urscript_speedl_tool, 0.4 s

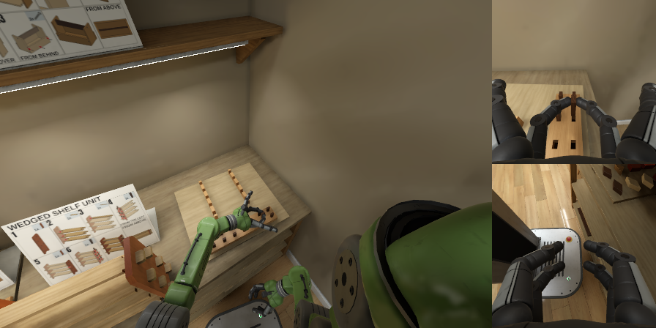R 42 1018 94, -67 71 -22, -31 0 95, 30, tips 18 -23 146, 18 23 146, -18 23 146, -18 -23 146. L 76 750 391, 84 31 45, 47 0 -88, 126, tips 18 101 130, 18 -101 130, -18 -10 146, -18 10 146. Base. Head -18 48. Camera 1662, 0 74 67, 100 0 0

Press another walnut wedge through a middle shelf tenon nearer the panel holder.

speedl(in_tool([0.000, 0.000, 0.000, 0.00, 0.00, 0.00]), a=5) # right
rq_move(195) # right
set_thumb([0.000, 0.000, 0.000]) # right
set_index([0.000, 0.000, 0.000]) # right
set_middle([0.000, 0.000, 0.000]) # right
set_ring([0.000, 0.000, 0.000]) # right
speedl(in_tool([0.273, -0.010, -0.123, 0.01, 0.02, 0.00]), a=5) # left
rq_move(0) # left
set_thumb([0.000, 0.000, 0.000]) # left
set_index([0.000, 0.000, 0.000]) # left
set_middle([0.000, 0.000, 0.000]) # left
set_ring([0.000, 0.000, 0.000]) # left
set_base([0.000, 0.000, 0.000])
set_head([0.00, 0.00])
